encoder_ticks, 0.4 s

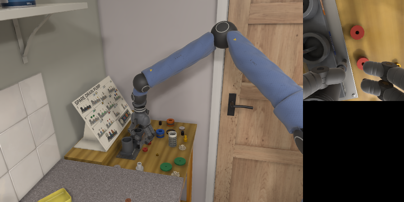R joints -23 125 -6 95 -53 28 -30, 625 -774 60, 1 0 -100, -77 64 -1, 24, tips 0 -24 160, 15 23 160, -15 23 160. Torso joints 590. Base. Camera 701 365 795, -11 -91 -40, -99 14 -4
1787,3467,1976,3128,1440,2369,1702,24,0,-24,160,15,23,160,-15,23,160,590,0,0,2048

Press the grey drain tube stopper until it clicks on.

1837,3471,1950,3145,1417,2381,1702,28,0,-27,163,15,24,161,-15,23,160,590,0,0,2048
